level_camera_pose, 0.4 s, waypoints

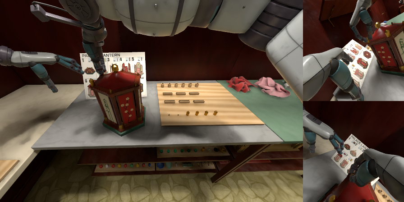R -225 170 436, -3 100 2, -37 -3 93, 4, tips 22 46 153, 34 70 154, 9 71 154. L -408 227 449, 24 94 26, -65 35 -68, 119, tips 22 14 152, 30 -130 154, 6 -130 154. Base. Head -1 39. Camera 433, 0 63 78, 100 0 0
R444543359497600502463497593004t500500500i500500500m500500500 L398557362524594526435535432119t500500500i500500500m500500500 B500500500 E500500

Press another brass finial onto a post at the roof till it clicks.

R444541359497600502463497593000t502521492i497489496m499490496
